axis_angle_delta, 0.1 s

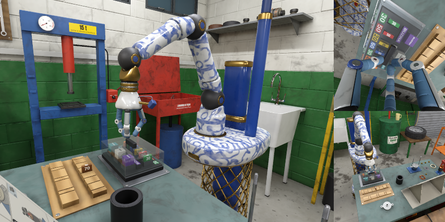R 514 -27 113, 2 0 -100, 99 -16 2, 15, tips 0 -23 145, 10 8 143, -7 8 145. Base. Camera 864 528 335, -67 -71 -21, -73 68 3

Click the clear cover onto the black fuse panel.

position: -0.6 0.1 2.3; rotation: -0.05 -1.00 0.00 8.3; gripper: 5.1; thumb: 0.0 -1.4 0.2; index: 1.7 0.9 0.4; middle: -2.1 1.0 0.1
base: 0.0 0.0 0.0
